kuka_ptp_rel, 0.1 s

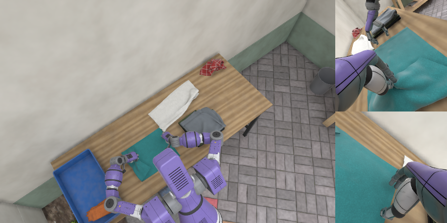R joints 75 52 -71 115 29 -70 66, 504 -168 53, 0 0 -100, 100 2 0, 58, tips 15 10 124, 21 83 125, 4 84 125, -13 84 122. L joints 89 43 -73 84 103 -62 -61, 516 122 73, 1 -2 -100, -1 100 -2, 0, tips 11 -49 121, 21 -55 125, 3 -58 125, -12 -52 122. Torso joints 426. Base. Camera -85 141 1983, 37 -22 -90, -59 -81 -5

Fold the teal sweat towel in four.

R: PTP_REL {A1 0.00, A2 0.01, A3 0.01, A4 -0.04, A5 0.02, A6 0.05, A7 -0.03}
R: GRIP(58.4)
L: PTP_REL {A1 -0.16, A2 1.09, A3 1.22, A4 -0.80, A5 1.94, A6 -1.42, A7 -1.81}
L: SET_index({index_x -0.9, index_y 1.8, index_z -2.1})
